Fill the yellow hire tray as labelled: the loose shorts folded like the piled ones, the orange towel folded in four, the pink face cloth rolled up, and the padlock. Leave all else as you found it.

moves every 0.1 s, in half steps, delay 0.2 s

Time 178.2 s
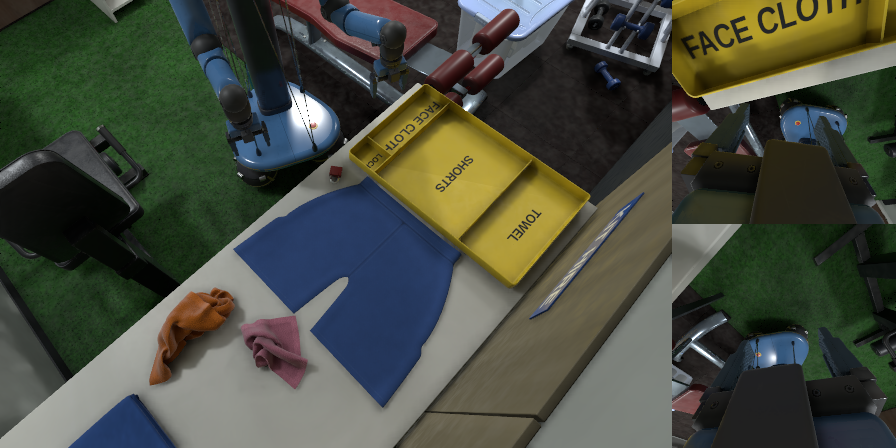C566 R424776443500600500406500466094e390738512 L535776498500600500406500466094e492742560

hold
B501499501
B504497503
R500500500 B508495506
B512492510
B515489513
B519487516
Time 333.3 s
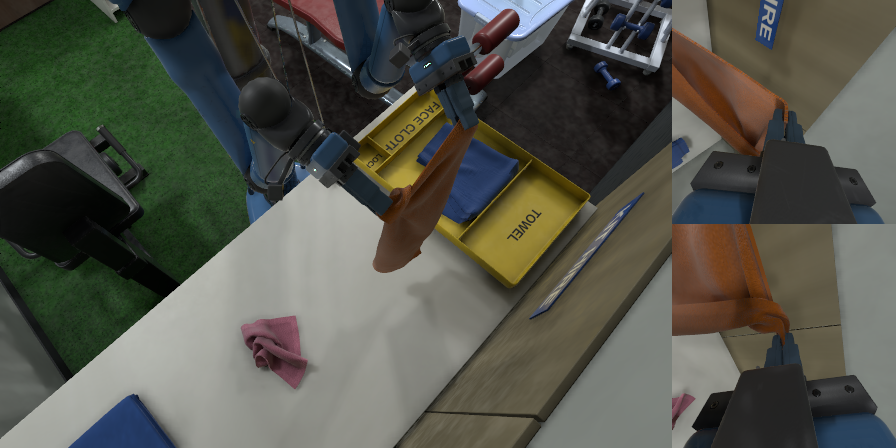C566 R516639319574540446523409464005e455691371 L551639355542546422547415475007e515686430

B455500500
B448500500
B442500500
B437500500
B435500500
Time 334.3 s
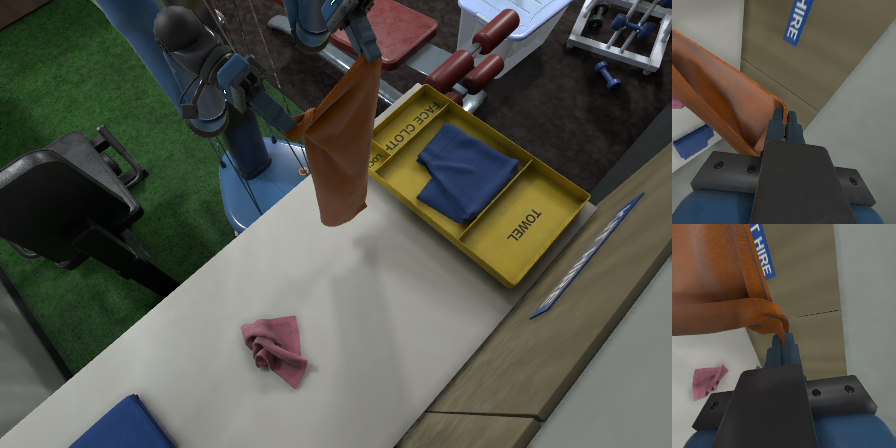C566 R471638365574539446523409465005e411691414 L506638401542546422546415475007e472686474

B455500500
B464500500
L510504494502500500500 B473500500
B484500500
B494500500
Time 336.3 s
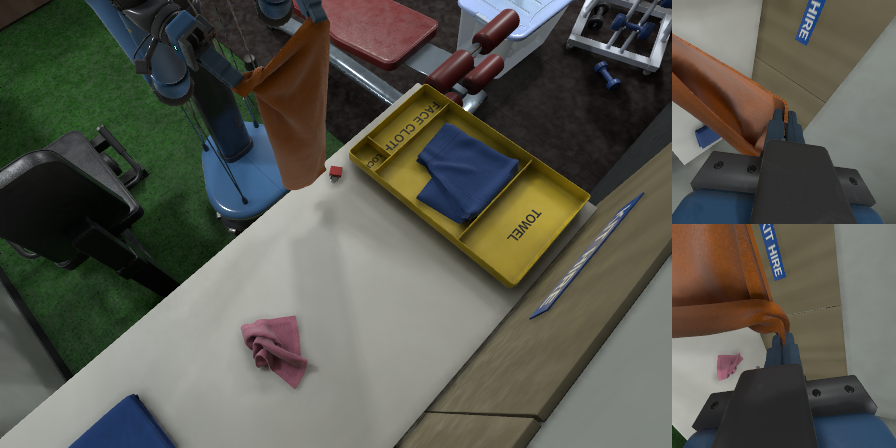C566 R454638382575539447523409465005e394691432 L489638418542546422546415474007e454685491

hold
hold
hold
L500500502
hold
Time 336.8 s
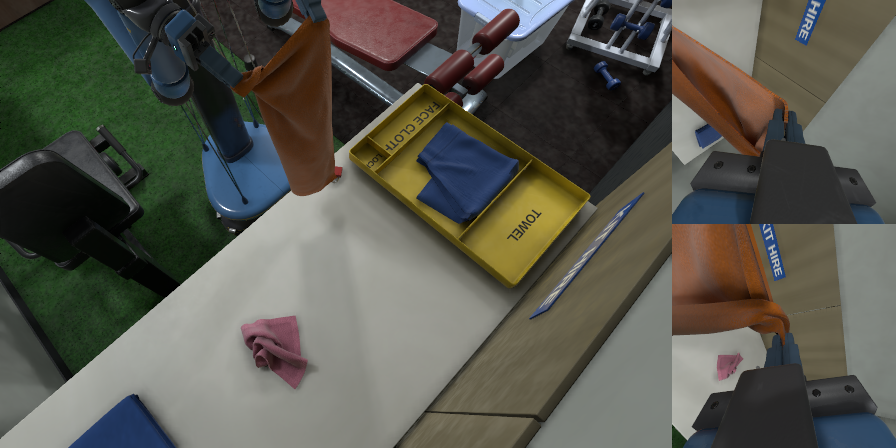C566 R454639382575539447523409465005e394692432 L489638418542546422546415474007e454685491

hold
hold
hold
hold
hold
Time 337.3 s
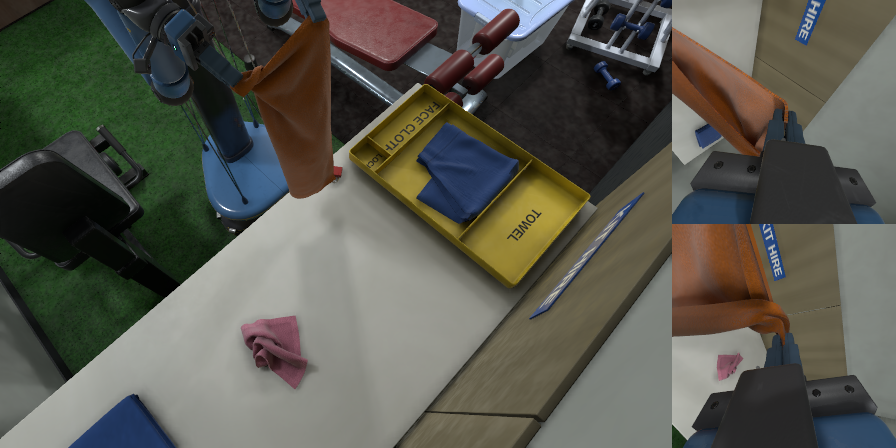C566 R454638382575539447523409465005e394692432 L489638418542546422546415474007e454685491

hold
hold
hold
hold
hold
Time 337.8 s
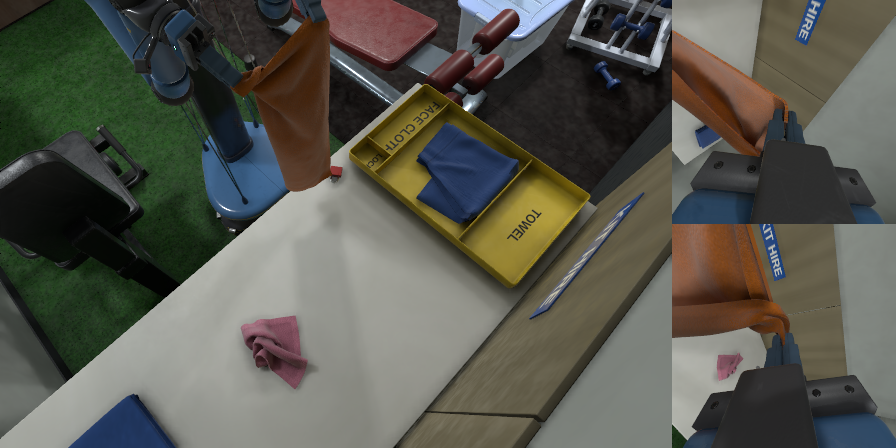C566 R454638382575539447523409465005e394692432 L489638418542546422546415474007e454685491

hold
hold
R494500499 L498502501
R480508499501502502500 L484510500500502502500
R465516500503504505500 L469518499
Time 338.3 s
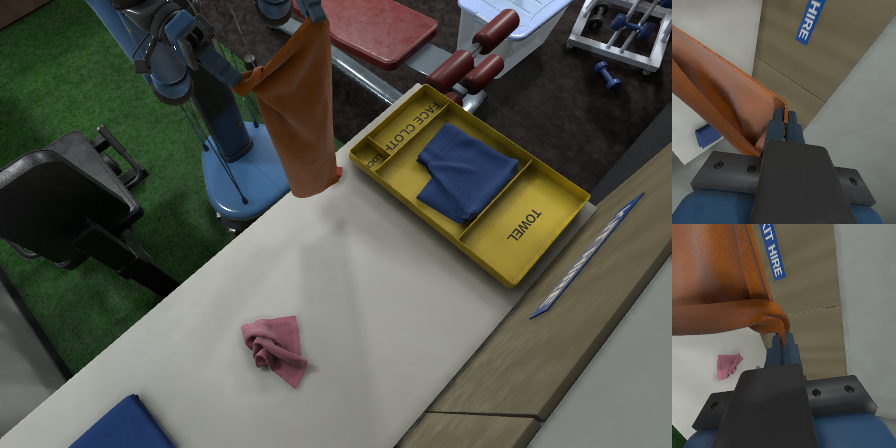C566 R453638382575539447523409465005e394692432 L489638418542546422546415474007e454685491

R459518498 L464520497501502502500
R462520495503502505500 L464520495501502504500
R467522492 L470522495
R471522491503500503500 L475522494501502502500
R476522490503500505500 L479522493501502504500
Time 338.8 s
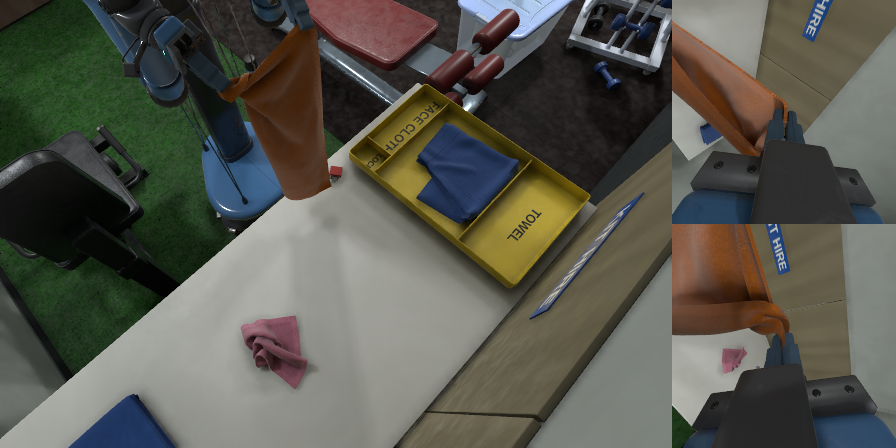C566 R445644382573543447525411463005e388695432 L480644417539548422548416473007e449689493

R480522491503502505500 L481522493
R481522491503502505500 L485522494501500502500
R483522492503500505500 L487522495501502502500
R487522493505500503500 L489522495501502502500
R491522494503502503500 L493522496501500502500
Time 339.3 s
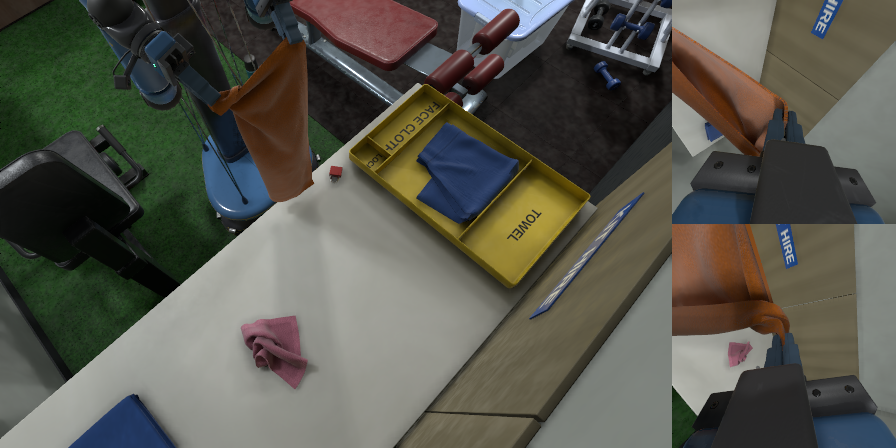C566 R440649380572546448528413460005e383697433 L476649415538550422550418472007e445692496

R496522493503502505500 L499522496501500502500
R500522492503500505500 L504522493
R507522487503500505500 L509522490501500502500
R511522482503502505500 L512522486
R513522479503502505500 L515520481502502500500
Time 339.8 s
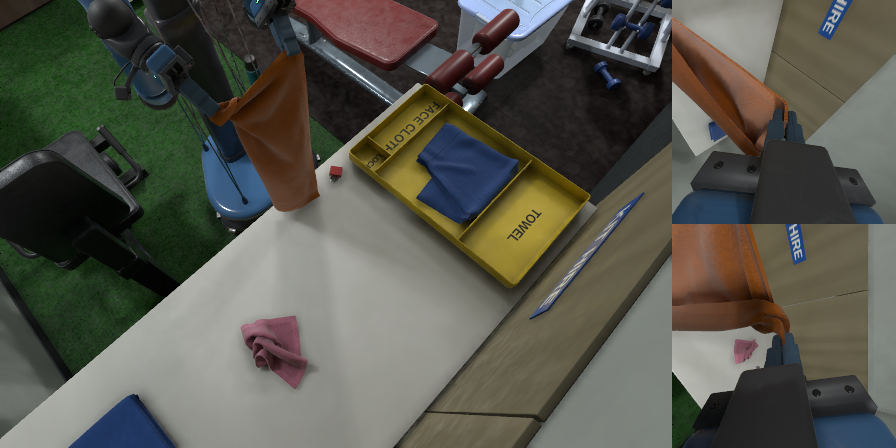C566 R439655378571550450531415458005e381699435 L475655413537551422551419471007e445694498

R516522477503500503500 L519522480
R518522476503500503500 L522522478500500502500
R520522476503500505500 L522524477501500502500
R521524474503502505500 L524524477
R521528474503502505500 L526526477
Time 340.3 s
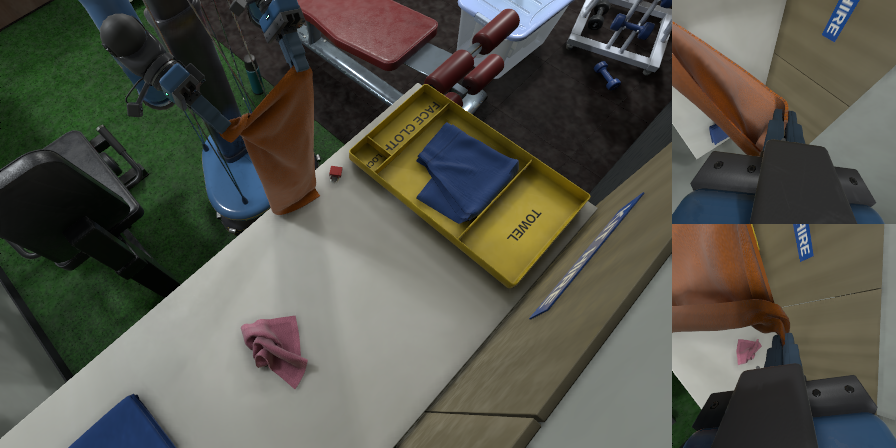C566 R444661372569554452533417455005e382698435 L480661407536553423552420469007e447694499

R523530475503500505500 L526530477501500502500
R523532473503500505500 L526534476
R526536469503502503500 L529536472
R528540468505502505500 L532540471501500502500
R530542468505500505500 L532542469
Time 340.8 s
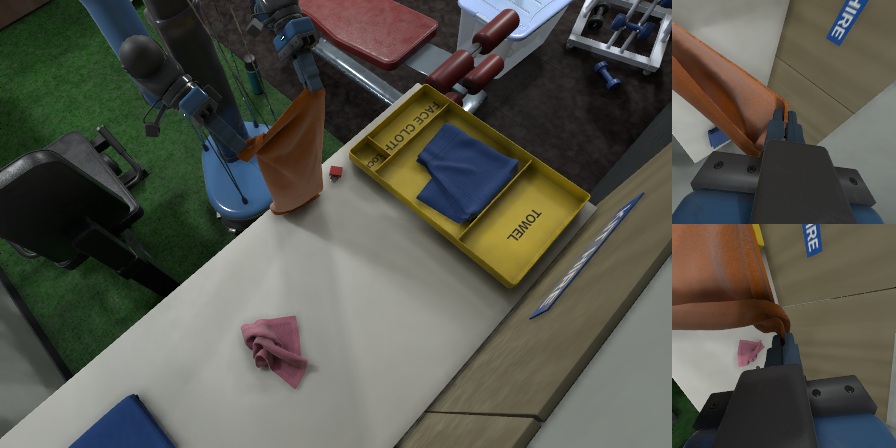C566 R452670364567558454537420452005e384697434 L487670400535555424553421468007e449694499

R531542466503500505500 L532544469
R529542466503500505500 L532544471501502502500
R528540468503500505500 L532542471
R526538469503500505500 L529540472
R525538471503502505500 L529538474501500502500
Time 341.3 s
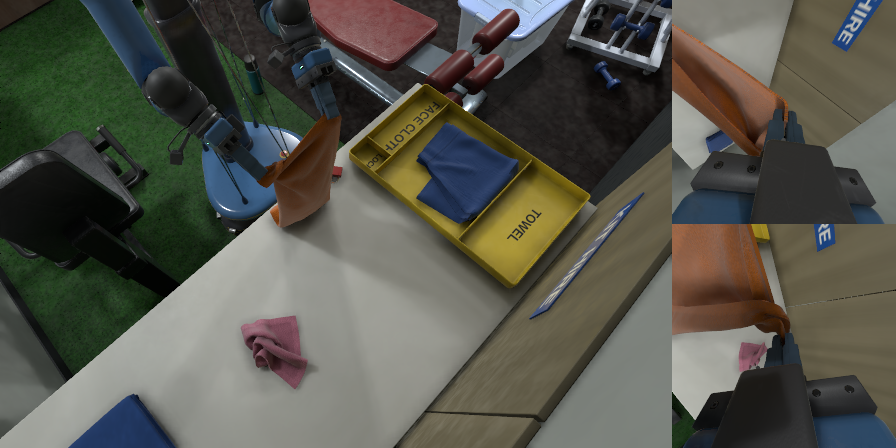C566 R460680357565562457540423450005e387695432 L495681392533556424554423466007e453692498

R525538473505502505500 L528536476
R525536473 L528538476501500502500
R523536473503500503500 L526538476501500502500
R523536473503500505500 L526536476501500502500
R523536473503500505500 L526536476501500502500
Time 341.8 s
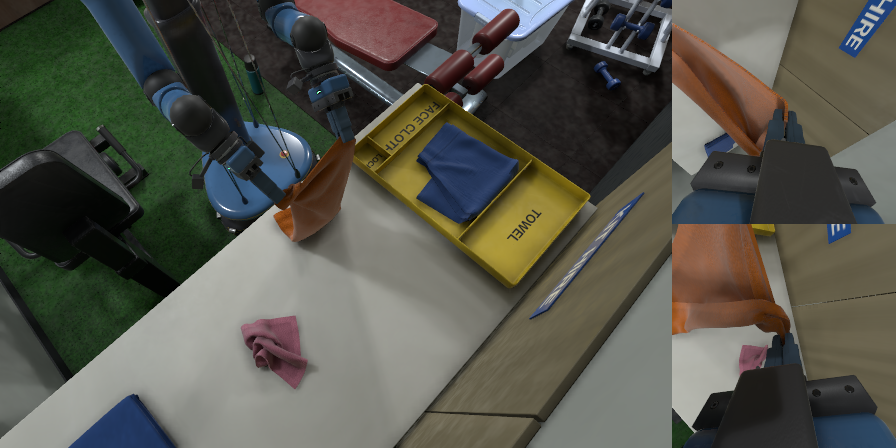C566 R467691349563566459543426447005e390692429 L503691384532558425555424465007e456689495

R523536473505500505500 L526536477501502502500
R523534475 L526536477501502502500
R521534474503502505500 L526536477501500502500
R521534474503500505500 L524536479503500503500
R520530478503500505500 L521532480
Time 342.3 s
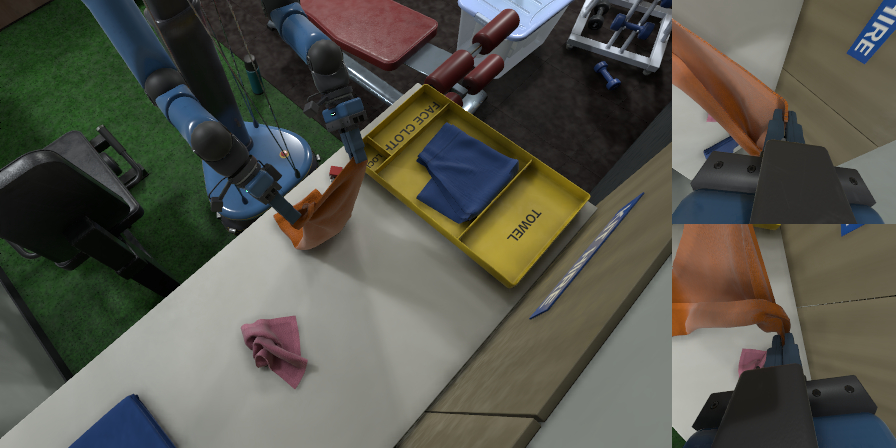C566 R474701342561570462546430445005e394686425 L510701377531560426556426463007e460683491

R510520486 L515518489
L506506499500500502500
hold
hold
hold
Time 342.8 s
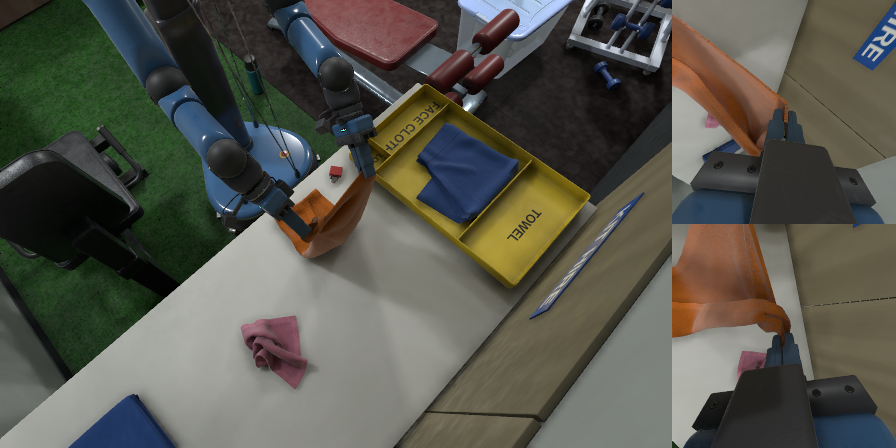C566 R478706338559572463547432444005e396683422 L513706373530562427557427462007e462679488

hold
R499500498
hold
hold
hold
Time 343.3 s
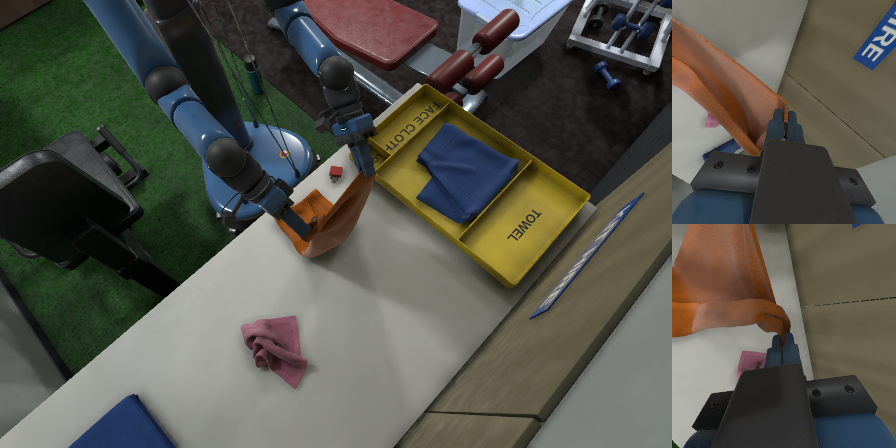C566 R478706338559572463547432444005e396683422 L513706373530562427557427462007e462679488

hold
hold
L500502502
hold
R496500501 L499502504 B501500500
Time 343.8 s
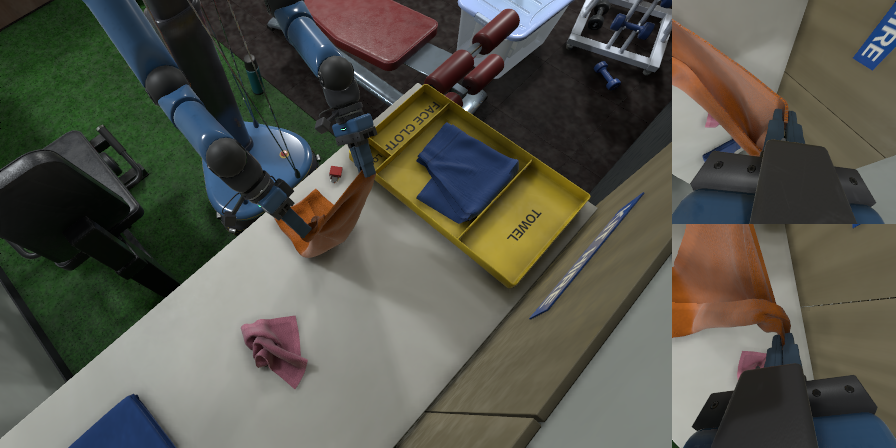C566 R478706339559572463547432444005e396683422 L513706373530561427557427462007e462679488

R493498502 L497502505 B502500500
R493498502 L496502507 B503500500
R493500504 L496500507 B504500500
R490502506 L496500509 B505500500
R490502506 L494502509 B505500500
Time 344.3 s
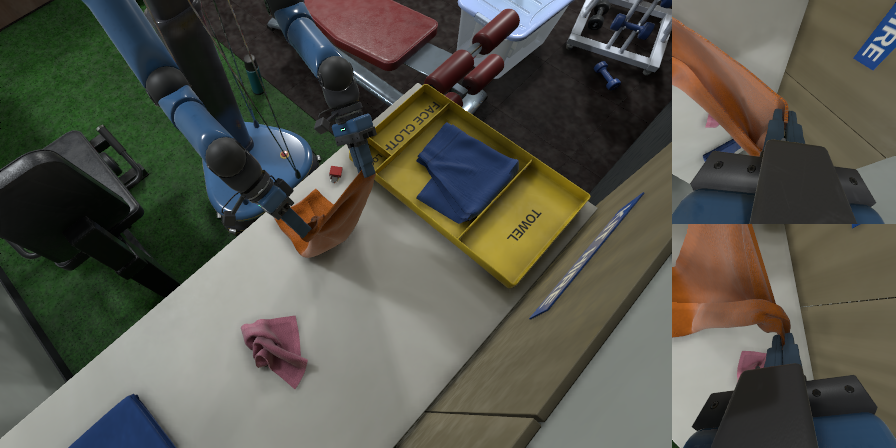C566 R478706339559572463547432444005e397684422 L513706374530561427557427462007e462680488

R488500505 L491502510 B506500500
R488498507 L491500512 B507500500
R486498509 L491500512 B507500500
R485500511 L490502514 B508500500
R485500511 L488502516 B509500500
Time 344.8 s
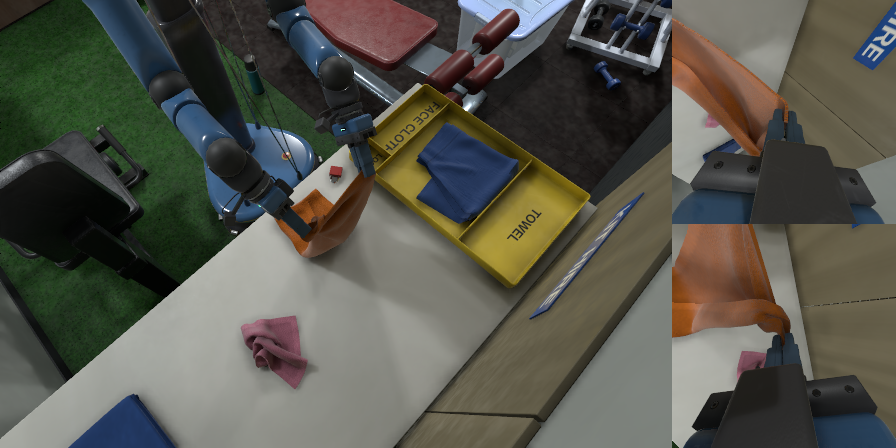C566 R478706339559572463547432444005e397687422 L513706373530561427557427462007e463683488

R485500511 L486500515 B509500500
R483502512 L486502515 B509500500
R480500514 L486502517 B510500500
R480500516 L483500519 B511500500
R480498516 L483500519 B512500500
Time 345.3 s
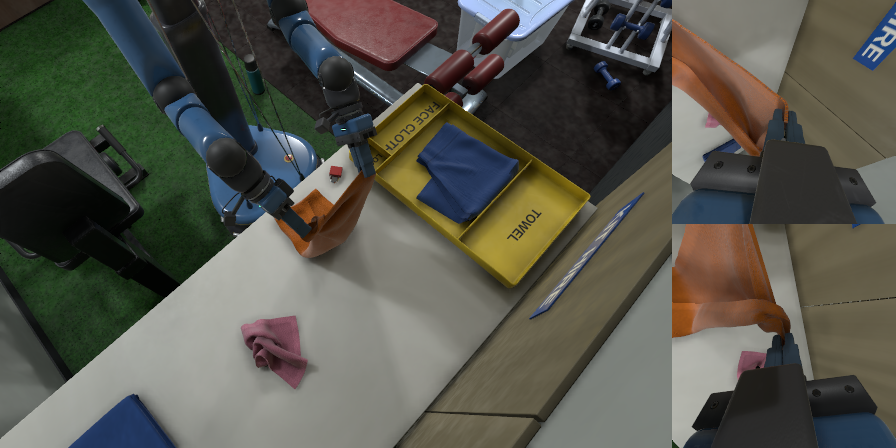C566 R478706339559572463547432444005e398690421 L513706374530561427557427462007e464688488

R480500516 L483500519 B513500500
R480502516 L483502521 B513500500
R480500516 L483502521 B513500500
R477500517 L480502522 B513500500
R476498521 L480500522 B514500500
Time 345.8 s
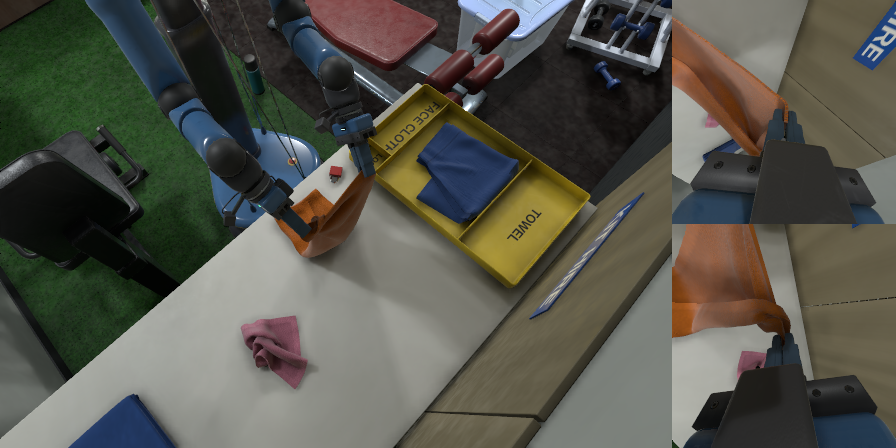C566 R478706339559572463547432444005e400694420 L513706374530562427557427462007e466692487

R476500521 L478500523 B515500500
R474500521 L478500523 B515500500
R475502519 L480502524 B515500500
R476500521 L478502523 B515500500
R476500523 L477502525 B516500500
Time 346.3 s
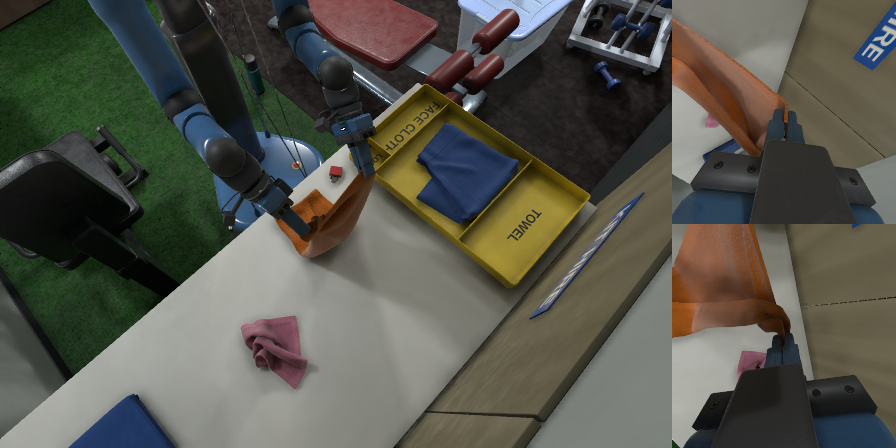C566 R478706339559572463547432444005e401699419 L513706374530561427557427462007e468697487

R474498523 L477500525 B516500500
R474500523 L475500525 B517500500
R472500522 L475502525 B517500500
R472500522 L475502525 B517500500
R474502524 L477502527 B517500500
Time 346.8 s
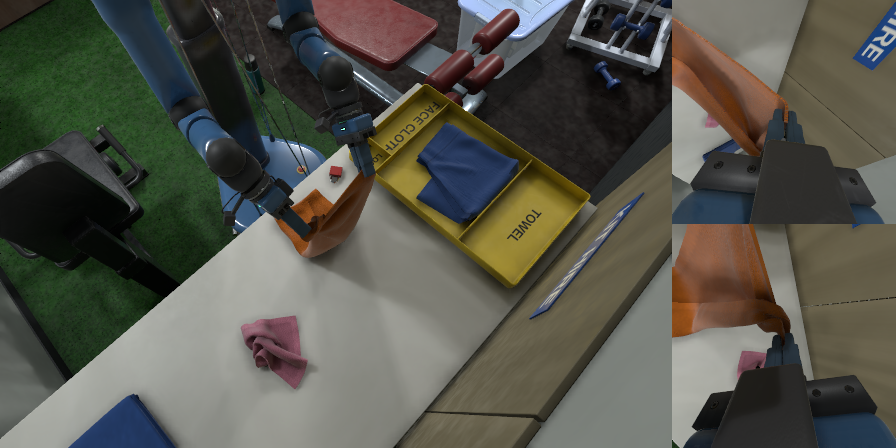C566 R478706339559572463547432444005e403703418 L513706374530561427557427462007e471701486

R474500524 L476500529 B517500500
R474498524 L475500527 B517500501
R472498524 L473500526 B517500501
R472500524 L475502527 B517500500
R474500524 L477500527 B517500499
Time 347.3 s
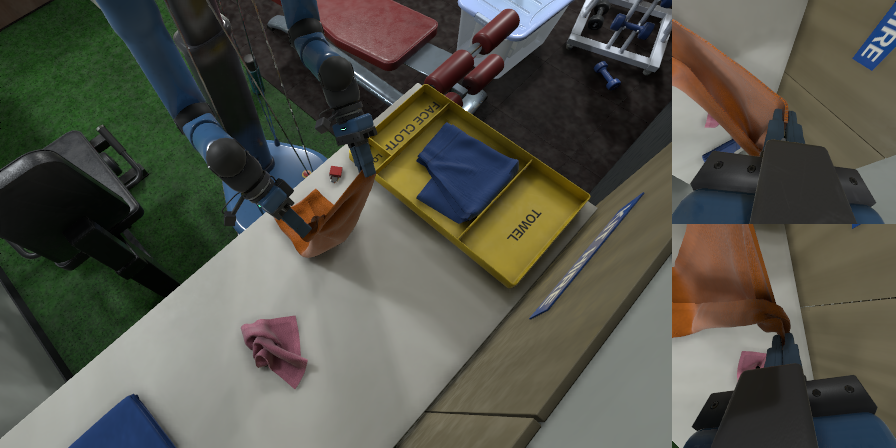C566 R478706339559572463547432444005e405706417 L513706374530561427557427462007e474704486

R474500524 L475502527 B517500500
R472502524 L473502526 B518500500
R472500522 L475502527 B518500500
R474500523 L477500525 B517500500
R474500523 L477500525 B516500500
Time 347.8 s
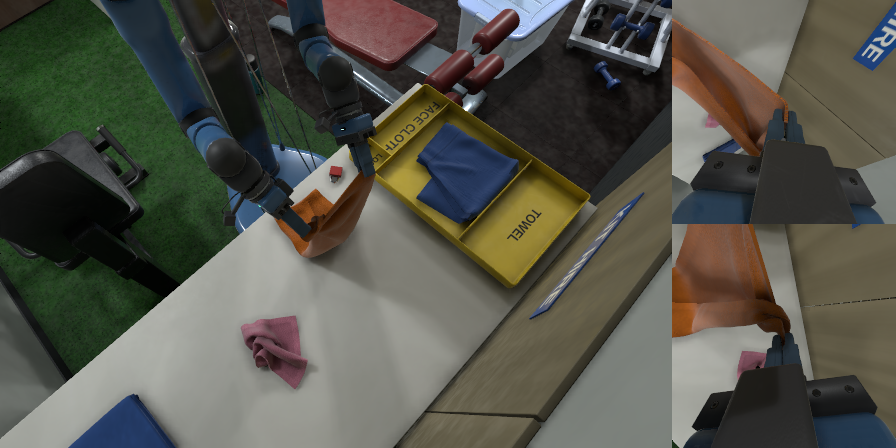C566 R478706338559572463547432444005e407709416 L513706374530561427557427462007e477707485

R474500524 L475500527 B516500500
R474498524 L475500527 B516500500
R474498523 L475500525 B516500500
R474500523 L477502525 B516500500
R476502521 L478502523 B516500500
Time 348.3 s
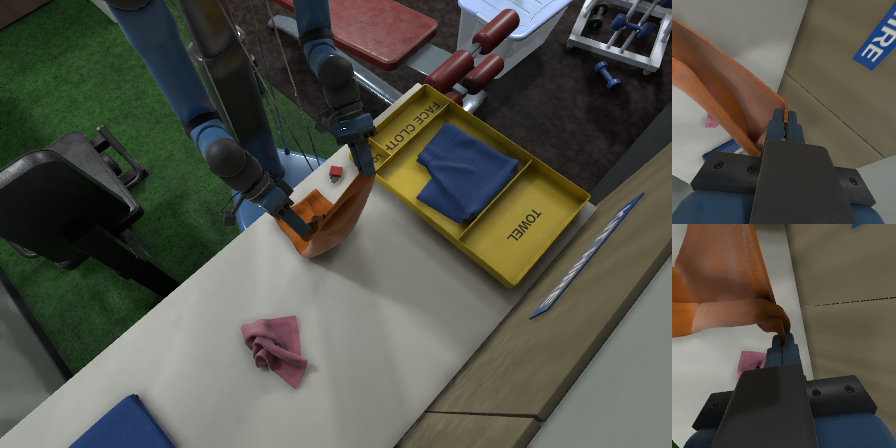C566 R478706339559572463547432444005e409711416 L513706374530561427557427462007e481709485

R476502521 L478502523 B515500500
R477500519 L478502522 B515500500
R476498521 L480500524 B514500500
R477498519 L480500524 B514500500
R479500520 L478500522 B513500500
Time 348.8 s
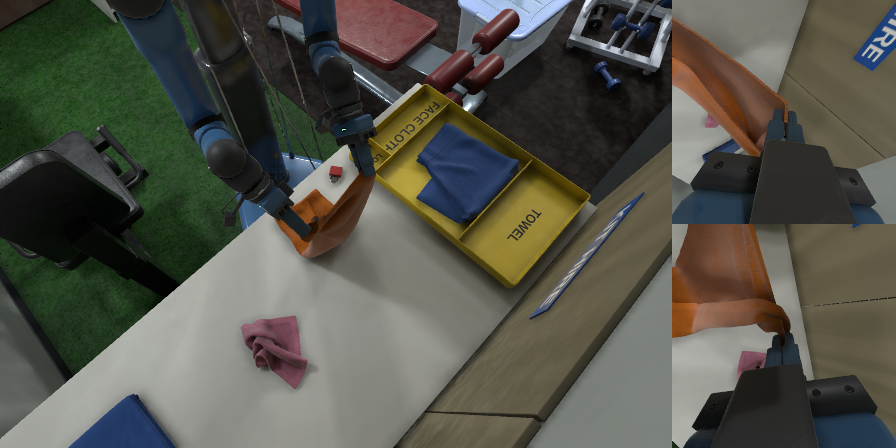C566 R478706339559572463547432444005e411712416 L513706374530561427557427462007e485711485

R479500518 L481500520 B513500500
R479500518 L483500521 B513500500
R482500516 L483502519 B512500501
R482500514 L484502517 B511500501
R482500516 L484502517 B511500500
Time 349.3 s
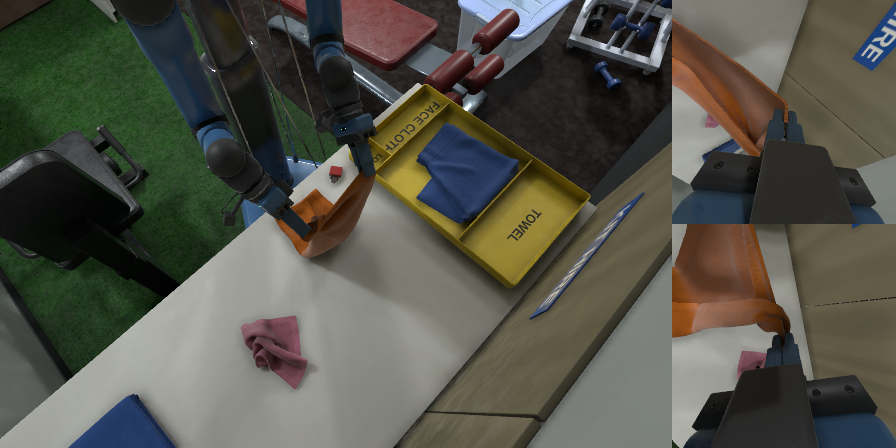C566 R478706339559572463547432444005e413712416 L514706374530561427557427462007e488712484

R482498516 L483500519 B510500499
R485500513 L486500517 B509500500
R485500511 L486500515 B509500500
R485498511 L487500513 B509500500
R487500509 L489502512 B508500500
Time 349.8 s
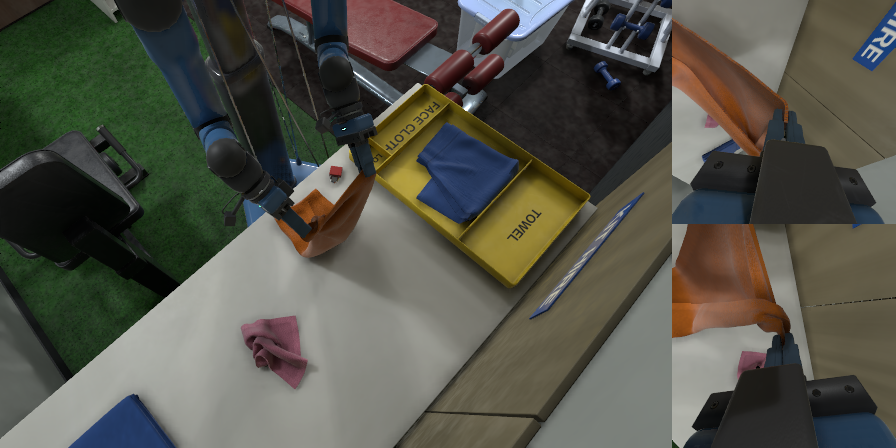C566 R478706339559572463547432444005e415713417 L513706374530561427557427462007e491712485

R489500510 L491502512 B507500500
R489500510 L491500512 B506500500
R490500508 L491500510 B505500500
R490498506 L491500510 B504500500
R490498506 L492500508 B504500500
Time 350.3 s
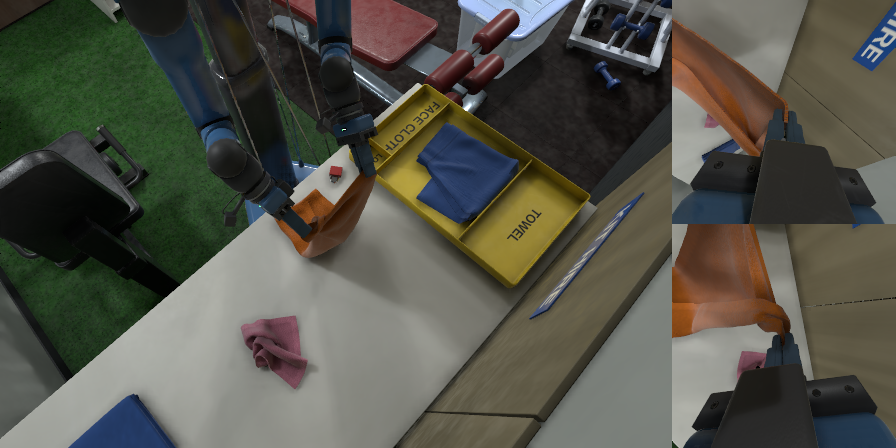C566 R478706339559572463547432444005e416712418 L514706374530561427557427462007e493712484

R493500504 L494502507 B504500500
R495500503 L497502505
B502500500
L499500504
R496498501
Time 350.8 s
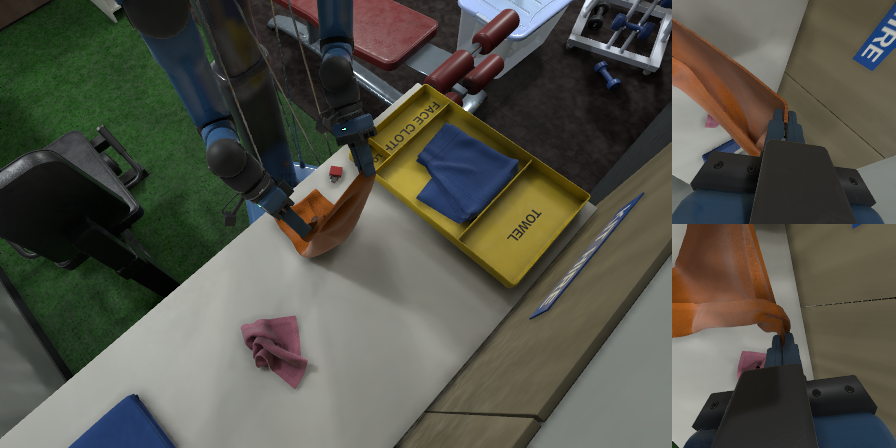C566 R478706338559572463547432444005e416712418 L514706374530561427557427462007e494712484

hold
hold
hold
hold
R500500500 L500500500
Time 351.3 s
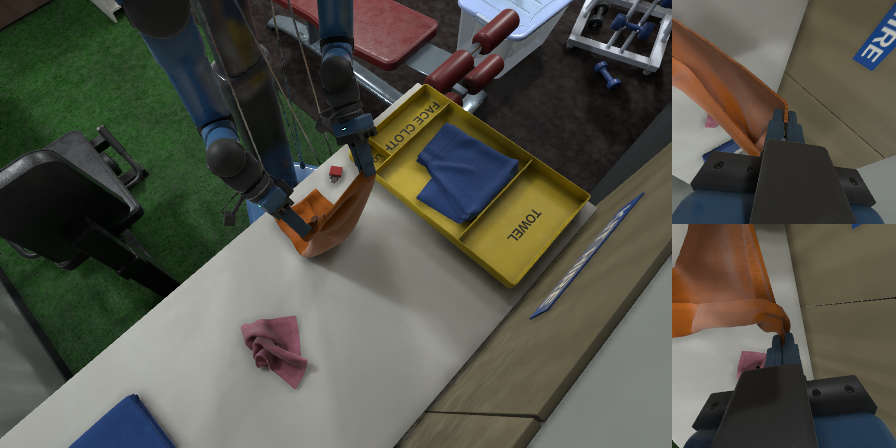C566 R478706339559572463547432444005e416712418 L513706374530561427557427462007e495712484

hold
hold
R498498500500500500500
hold
hold
R514520485503502503500 L513520487501500502500
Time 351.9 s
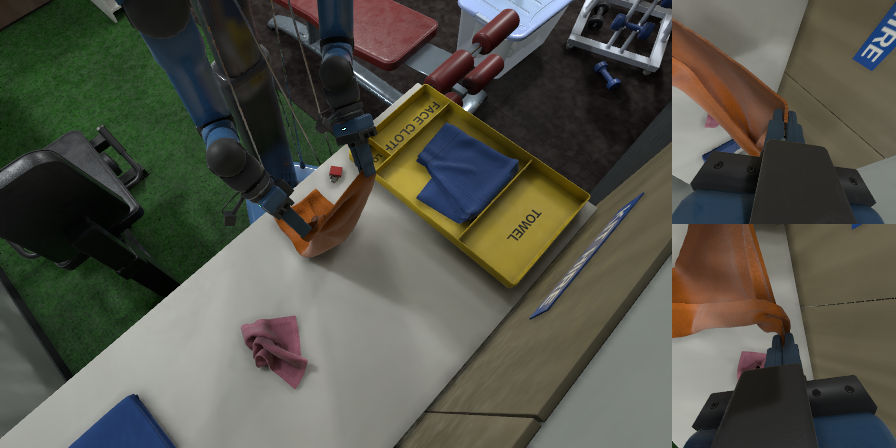C566 R478706339559572463547432444005e416712418 L513706374530561427557427462007e495712484

R527538472505502505500 L529538472505502505500
R533544465504500507500 L535546465505502505500
R534546463504500507500 L535546465505502505500
R534544463505500505500 L535546467505502505500
R533544467505500505500 L534544469505500505500
